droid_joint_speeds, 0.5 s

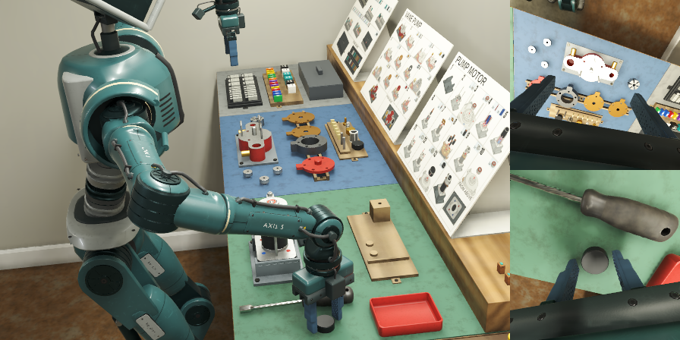R joints 93 83 -117 97 88 -67 79, 375 -489 19, 0 0 -100, 91 42 0, 50. L joints 0 116 18 120 -59 91 -146, 327 349 302, 0 0 -100, 0 100 0, 110. Torso joints 428. Base. Camera 153 -1460 845, 10 89 -45, 98 -15 -8

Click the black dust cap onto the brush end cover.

[-0.01, -0.01, 0.00, 0.00, 0.00, 0.01, 0.01, 0.89, 0.00, 0.00, 0.00, 0.00, 0.00, 0.00, 0.00, 0.00, 0.000, 0.000, 0.000, 0.000]
